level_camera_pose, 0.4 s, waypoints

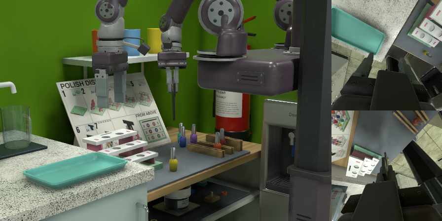R 24 247 1644, 3 95 -32, 100 -2 4, 10. L -137 216 1244, 0 100 0, 41 0 91, 73. Base. Camera 493, 0 19 98, 100 0 0
R506562661503595468600498504010 L466554561500600500541500591073 B500500500

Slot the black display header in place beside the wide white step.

R474562647486595471590500456000
